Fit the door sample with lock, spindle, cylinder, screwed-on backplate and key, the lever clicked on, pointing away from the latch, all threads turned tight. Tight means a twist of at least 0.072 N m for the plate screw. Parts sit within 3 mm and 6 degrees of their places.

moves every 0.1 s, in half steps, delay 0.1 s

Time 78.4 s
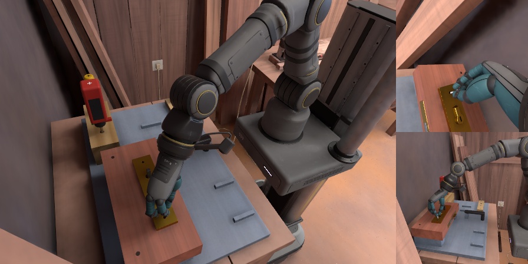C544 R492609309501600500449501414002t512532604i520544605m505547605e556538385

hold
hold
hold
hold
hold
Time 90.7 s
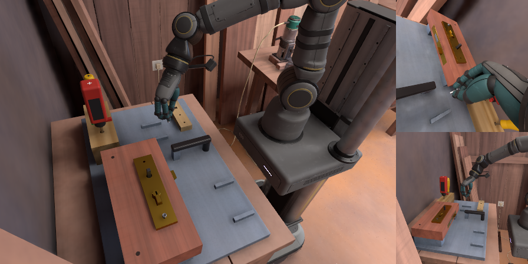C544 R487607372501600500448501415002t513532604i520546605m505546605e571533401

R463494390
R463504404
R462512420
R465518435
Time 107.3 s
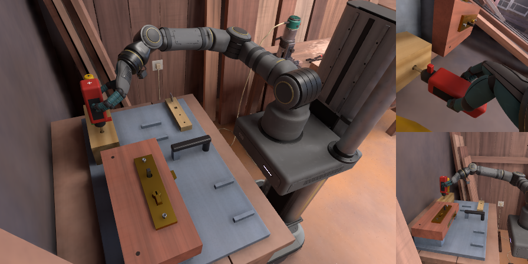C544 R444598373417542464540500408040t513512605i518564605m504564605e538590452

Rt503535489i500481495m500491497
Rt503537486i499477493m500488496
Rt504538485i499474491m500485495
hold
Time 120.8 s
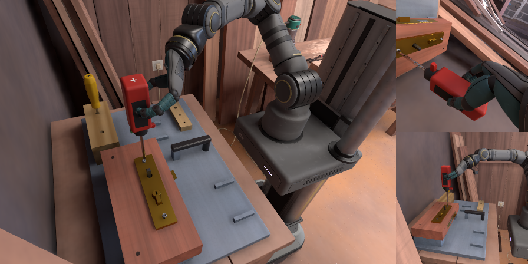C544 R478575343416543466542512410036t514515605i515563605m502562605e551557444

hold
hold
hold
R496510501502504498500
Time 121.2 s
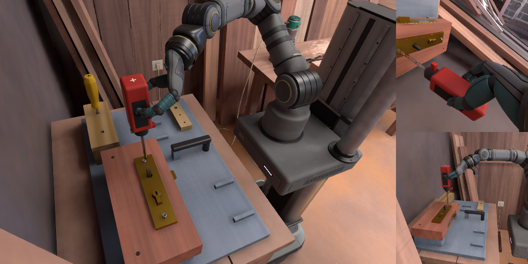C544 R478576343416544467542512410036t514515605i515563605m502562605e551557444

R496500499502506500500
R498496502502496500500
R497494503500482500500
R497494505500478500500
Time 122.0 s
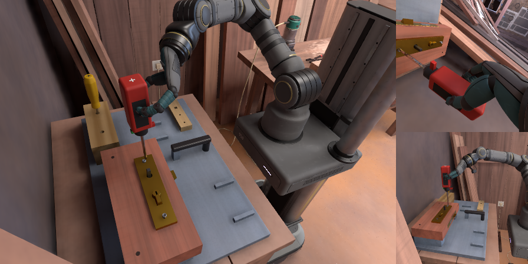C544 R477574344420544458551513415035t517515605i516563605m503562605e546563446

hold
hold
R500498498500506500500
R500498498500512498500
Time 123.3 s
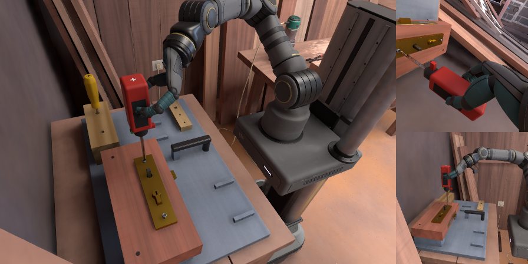C544 R478574343418544464545513412035t517515605i516563605m503562605e549559445

hold
hold
R500496500
hold
hold
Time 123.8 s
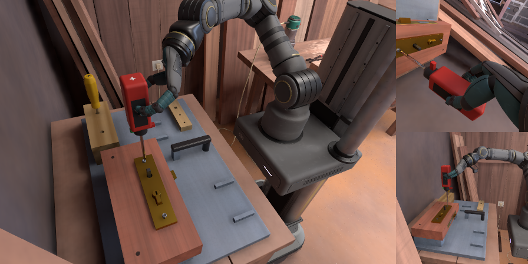C544 R477574344418545464545513412035t517515605i516563605m503562605e549559445

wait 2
R498498502
R498500502
R498502502
R500504500
R500504500
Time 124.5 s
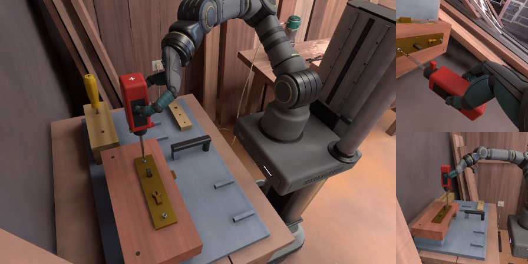C544 R477574344418545464545513412035t517515605i516563605m503562605e549559445

hold
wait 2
R500502500
R500504500
R500506500
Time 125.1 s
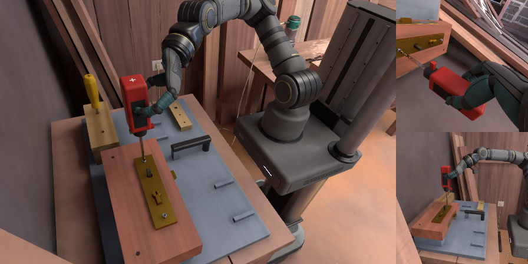C544 R477575344418545464545513412035t517515605i516563605m503562605e549559445

R500508502
R500508502
R500508500
R498508500
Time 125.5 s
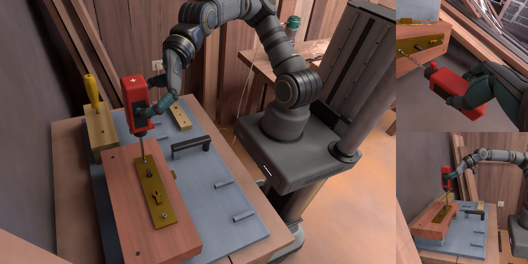C544 R477575344418544464545512412035t516515605i515563605m502562605e549559445

hold
hold
hold
hold
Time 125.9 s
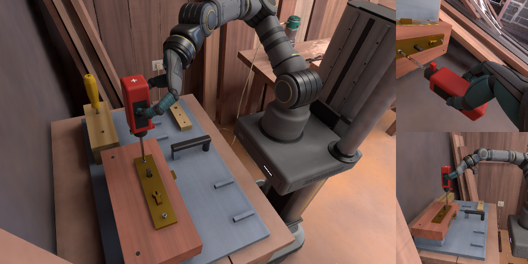C544 R478575344418544464545512412035t515515605i515563605m502562605e549560445

R496508501
hold
hold
hold
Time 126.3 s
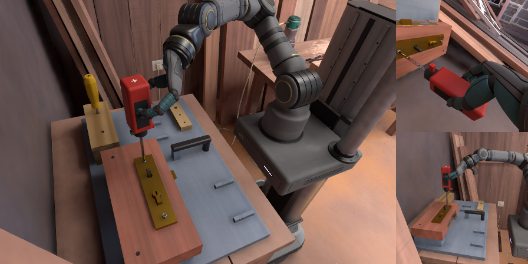C544 R478576344418544463547512412036t514514605i515562605m502562604e548561446

R496502501504496501500
R495498503503486503500
R495496503503478503500
R493494505502474502500
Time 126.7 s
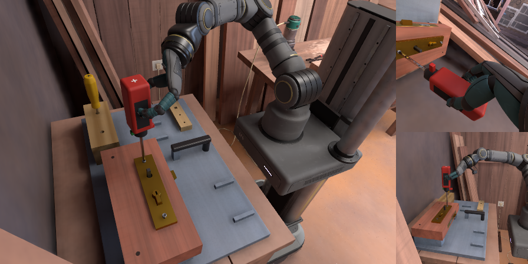C544 R478576344420544459551512415036t515514605i515562605m503562604e546563446

R495494503502478500500
R498494502502484500500
R500490500
R500488502
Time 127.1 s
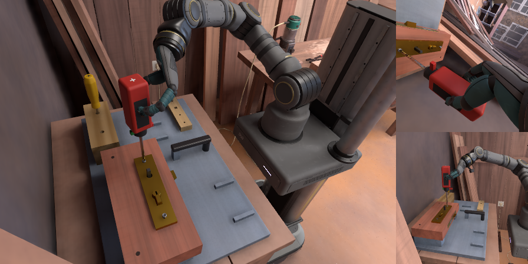C544 R477575344427544448562514423035t517514605i516562605m503561604e540570446

R500490500
hold
hold
hold
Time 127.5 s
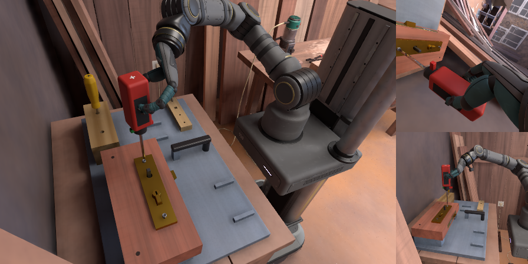C544 R477573344427544448563514424035t517514605i516562605m503561604e540570446

R503474497500508500500
R507454485500514500500
R522456454500520500500
R536476420500520500500
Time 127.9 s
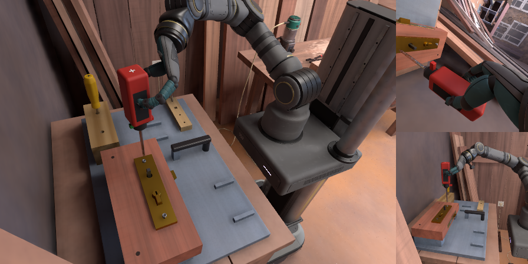C544 R478569342424544452559514420035t517514605i516562605m503561604e541567445

R548492394500518500500
R551498386498518500500
R551502386498516500500
R548506394498516502500
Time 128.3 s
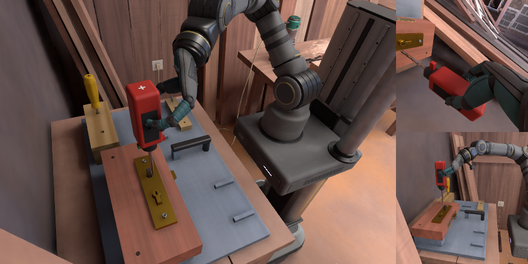C544 R486567324419545462549514414035t517514605i516562605m503561604e546551434

R539516416500510502500
R527526442500506502500
R512522472
hold
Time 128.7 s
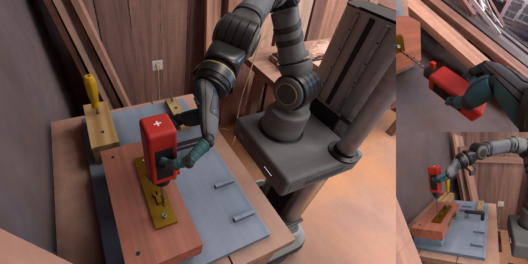C544 R492570310417544467543514411035t517514605i516562605m503561604e553540419

hold
hold
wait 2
R500502500
R500506500
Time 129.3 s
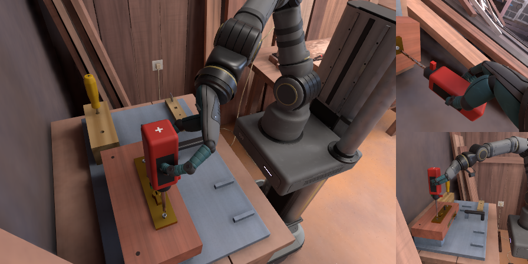C544 R493571309416544467543514411035t517514605i516562605m503561604e554539417

R500510500
R500510502
R500508502
R500506502
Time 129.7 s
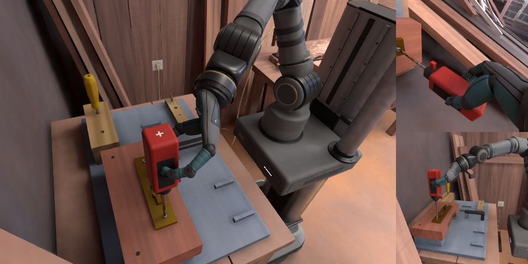C544 R493573309417544467543514411035t517514605i516562605m503561604e554539417

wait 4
R498500502
hold
hold
R500500502
hold
hold
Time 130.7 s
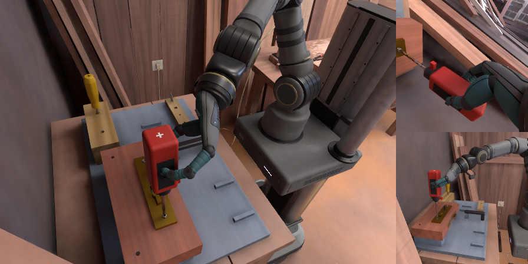C544 R493574309416544467543514411035t517514605i516562605m503561604e554539417

hold
R498504502
R498508502
R498510502
R498512502
R498512502
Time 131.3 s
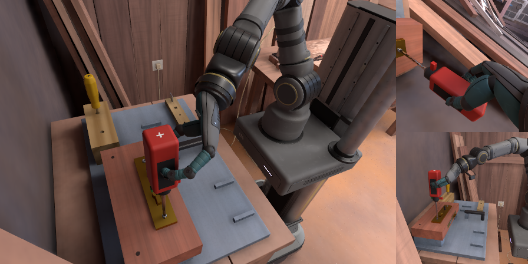C544 R493574309416543466543513411035t516514605i515562605m503561604e555539417

hold
hold
hold
R496510501
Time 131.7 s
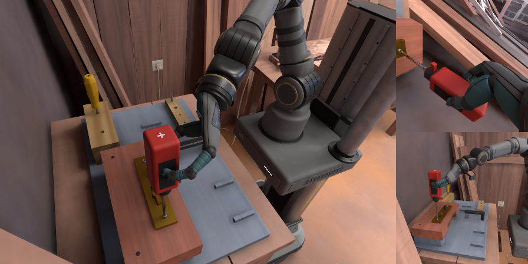C544 R493574309416543466543513411035t515514605i515562605m502561604e555539417

hold
R496510501
hold
R496510501
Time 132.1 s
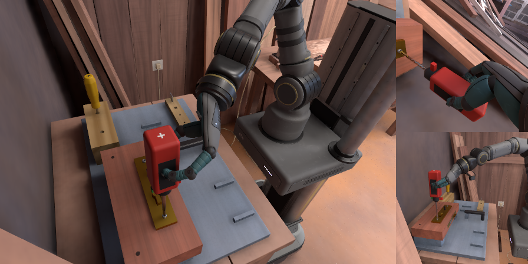C544 R493575309416543466543513411035t515514605i515562605m502561604e555539417

hold
R496510501
hold
hold
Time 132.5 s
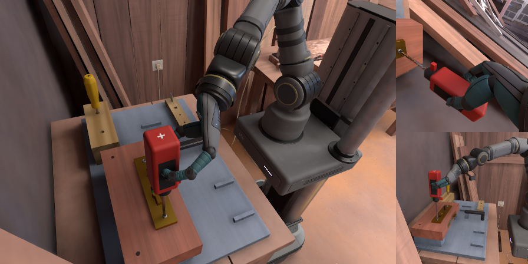C544 R493575309416543466543513411035t515514605i515562605m502561604e555539417

R496510501
hold
hold
hold
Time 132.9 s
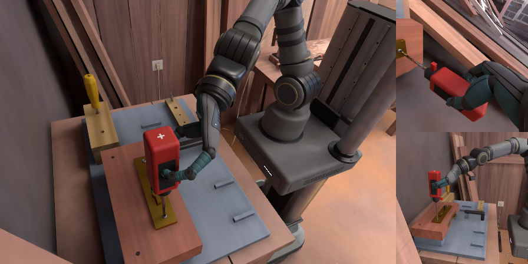C544 R493575309416543466543513411035t515514605i515562605m502561604e555539417

hold
hold
R496510501
hold
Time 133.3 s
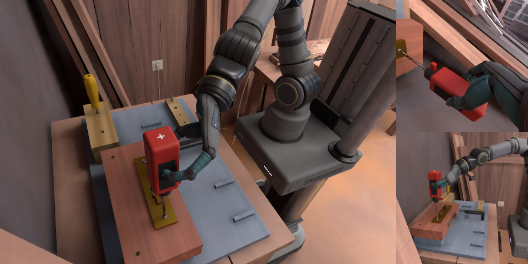C544 R493575309416543466543513411035t515514605i515562605m502561604e555539417

hold
hold
hold
hold
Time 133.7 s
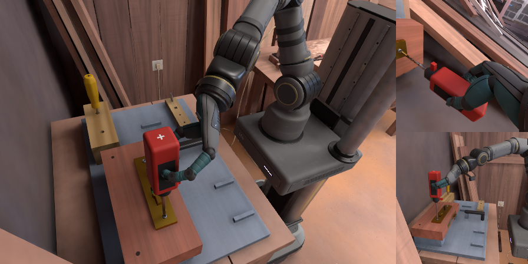C544 R493575309416543466543513411035t515514605i515562605m502561604e555539417

hold
hold
hold
hold
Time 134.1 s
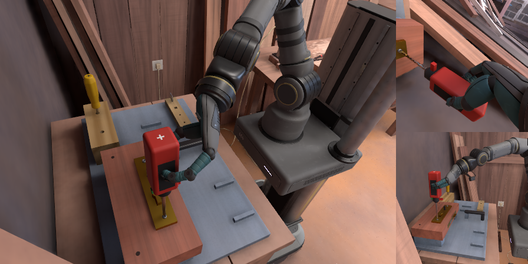C544 R493575309416543466543513411035t516514605i515562605m502561604e555539417

hold
hold
R496508501
hold
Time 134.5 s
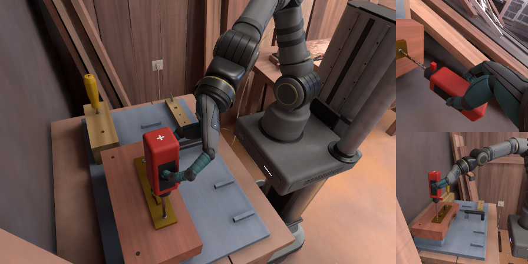C544 R493575309417543466543513411035t515514605i515562605m502561604e554539417

hold
R496508501
hold
R496508501502504498500
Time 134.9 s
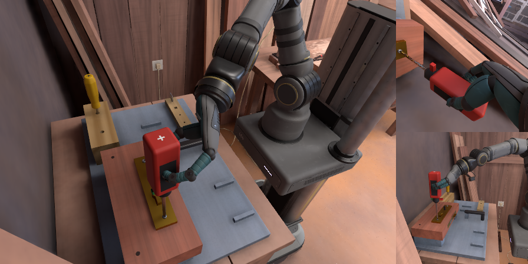C544 R493576309417543465544513411036t514514605i515562605m502562604e554540418

hold
hold
hold
hold
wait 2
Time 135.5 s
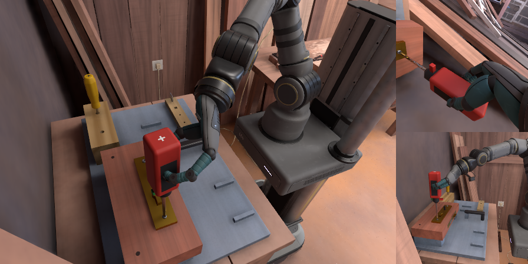C544 R493576309417544464545512411036t514514605i515562605m502562604e553540418

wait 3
R495504503504498501500
R495500503504490501500
R495496505504482501500
R495496505504476501500
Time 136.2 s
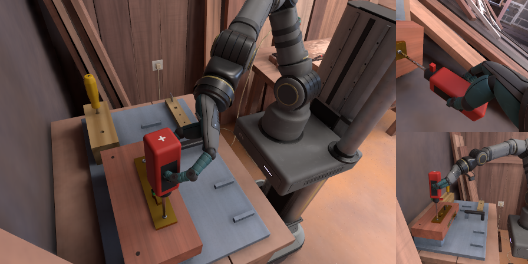C544 R493576309418544462548513413036t514514605i515562605m503561604e551542420

R495496505502478500500
R495496503502484500500
R498492502
R500488500
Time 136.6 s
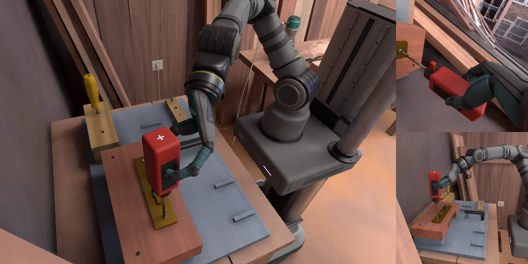C544 R493575310424544452559514420035t517514605i515562605m503561604e541550425

R500488500
hold
hold
hold
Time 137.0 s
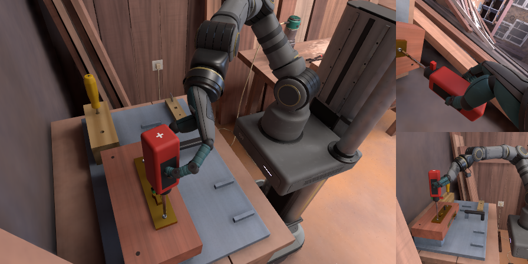C544 R493574309425544452559515421035t518514605i516562605m503561604e540550425

R500488500500510500500
R500476500500520500500
R500468502500526500500
R494468509500528500500
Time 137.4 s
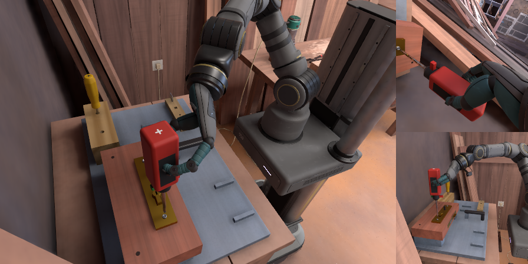C544 R493571309421544457553515417035t518514605i516562605m503561604e543547423

R476476534500522500500
R456484560498514500500
R438492587
R429498601
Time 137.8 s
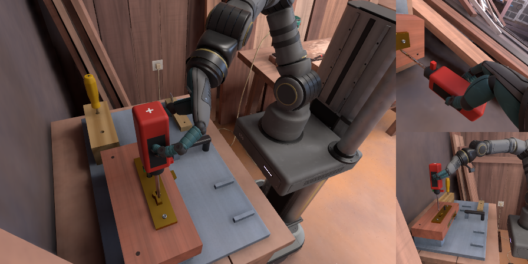C544 R488567317417545467543514411035t518514605i516562605m503561604e551543422

R426500607500502500500
R423502608
R426502607
R425502609
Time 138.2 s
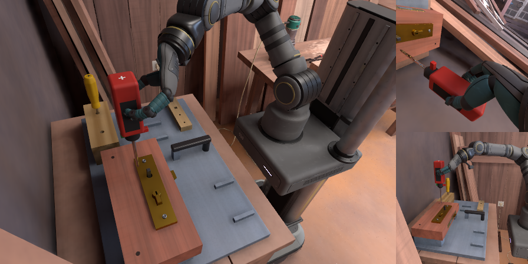C544 R474568336416544468542514410035t518514605i516562605m503561604e546552435

R426502607
R424504606
R422508604
R419512599
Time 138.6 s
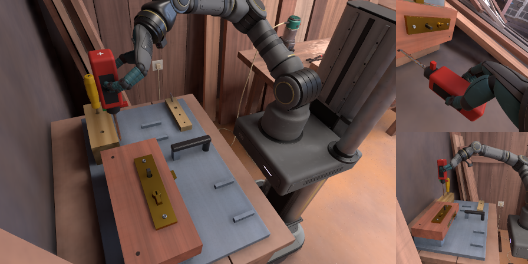C544 R460569355417545468542514411035t518514605i516562605m503561604e542564443

R419524589
R426536576
R448548550
R472550527
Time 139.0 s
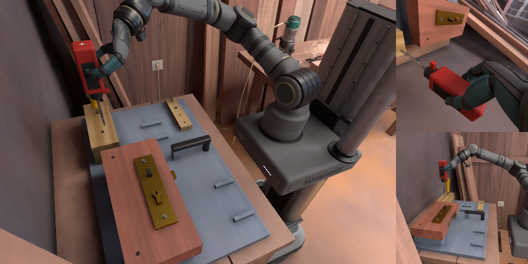C544 R446574371417545468542514411035t518514605i516562605m503561604e537572445

R490534508
hold
hold
hold
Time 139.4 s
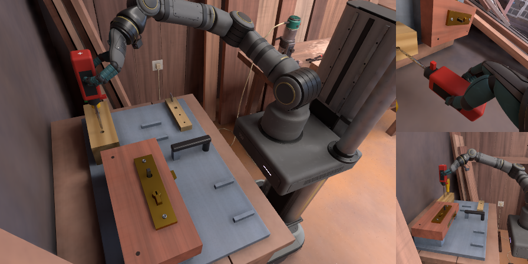C544 R444580373416545468542514410035t518514605i516562605m503561604e536576446

hold
hold
hold
R502498498
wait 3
R500506498502498502500
R500512498501496504500
R500520498
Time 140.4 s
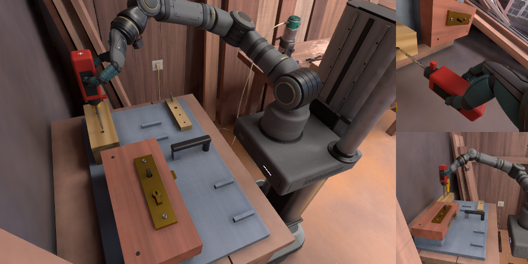C544 R444580373416544468542515411035t518514605i516562605m503561604e536576446

R502520500
R502514500
hold
hold
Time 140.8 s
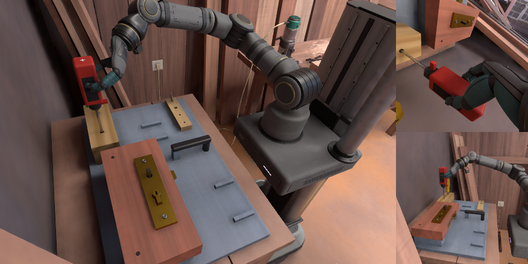C544 R444583373416543467543516411035t518514605i516562605m503561604e536578447

R500498500
hold
R500500500
R500518500
R500540500
R500556500
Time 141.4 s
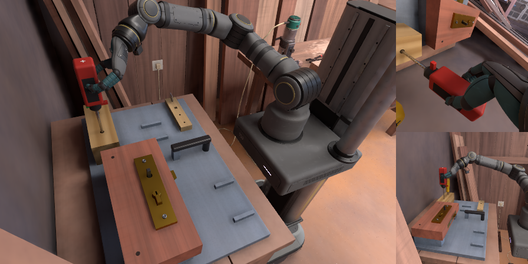C544 R444584373416543467543516411035t518514605i516562605m503561604e536579448

R500558500
R500550500
R500536500
R500520500
